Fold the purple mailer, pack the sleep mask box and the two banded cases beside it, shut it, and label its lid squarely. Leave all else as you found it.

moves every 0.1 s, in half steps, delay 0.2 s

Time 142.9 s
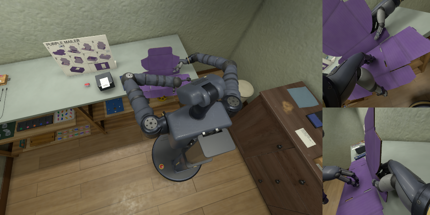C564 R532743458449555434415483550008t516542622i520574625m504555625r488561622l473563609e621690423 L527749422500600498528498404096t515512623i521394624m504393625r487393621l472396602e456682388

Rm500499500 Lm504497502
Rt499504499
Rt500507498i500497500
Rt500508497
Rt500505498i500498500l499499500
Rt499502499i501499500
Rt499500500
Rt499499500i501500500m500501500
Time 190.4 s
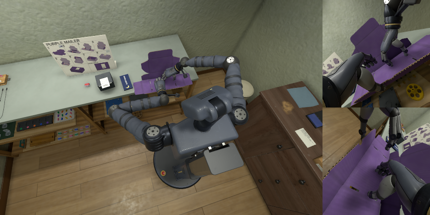C564 R523749438497600509402499480068t515503624i521587625m504585625r488586622l472588609e612668410 L506735414492586550513551415073t516498625i521410625m504410625r487410621l473412609e435709346

Rt500502500i501495500 L491486555497502499500t499493500
Rt500503500 L490492562t499493500
Rt501505500i501494500 L489502561t500492500
Rt501507500 L489510552t501492501
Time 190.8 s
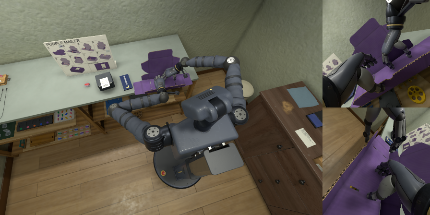C564 R523749438497600509402498480071t515500624i521587625m504585625r488586622l472588609e612669410 L505733419493587549513550414073t514498624i521410625m504410625r487410621l473412609e435706348

Rt501508500 L489516543e503498505
Rt501508500i501493501 L491520533t501491501e504500505
Rt501509501 L493520528e504504503
Ri501492501 L496520520e503506501
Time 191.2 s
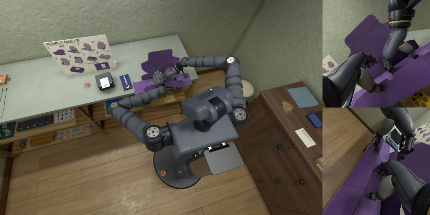C564 R523749438497600509402499480069t515502624i521588625m504585625r488586622l472588609e612669410 L503735429493587549512549414073t514498624i521410625m504410625r487410621l473412609e436705349

Rt500507501i502492501 L495522518
Rt501507500 L494522516t503489501
Rt501507500i502491500
Rt501507500i502490500 Lt504488501
